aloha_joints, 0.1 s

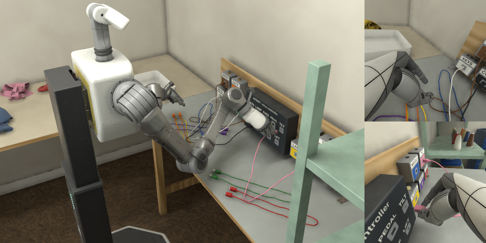R joints 30 2 -23 90 -38 -103 123, 691 -205 958, 62 -3 -79, -5 -100 0, 1, tips 17 39 134, 17 63 135, 7 49 67, -11 47 59. L joints -7 24 -29 130 -32 -86 121, 500 301 921, 68 -19 -71, -26 -97 1, 13, tips 15 -30 134, 16 -71 136, 7 -47 80, -11 -43 71. Torso joints 789. Base. Camera -281 -1371 1916, 36 78 -52, 89 -44 -4
[-0.119, 0.422, -0.504, 2.265, -0.554, -1.501, 2.105, 0.12, 0.015, -0.030, 0.134, 0.016, -0.071, 0.136, 0.007, -0.047, 0.080, -0.011, -0.043, 0.071, 0.517, 0.027, -0.400, 1.562, -0.663, -1.803, 2.142, 0.01, 0.017, 0.039, 0.134, 0.017, 0.063, 0.135, 0.007, 0.049, 0.067, -0.011, 0.047, 0.059, 0.789, 0.000, 0.000, 0.000]

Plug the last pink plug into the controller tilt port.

[-0.119, 0.422, -0.503, 2.265, -0.554, -1.501, 2.105, 0.12, 0.015, -0.030, 0.134, 0.016, -0.071, 0.135, 0.007, -0.048, 0.079, -0.011, -0.044, 0.071, 0.527, 0.029, -0.399, 1.539, -0.663, -1.788, 2.152, 0.00, 0.019, 0.055, 0.128, 0.020, 0.047, 0.129, 0.007, 0.049, 0.066, -0.011, 0.047, 0.059, 0.789, 0.000, 0.000, 0.000]
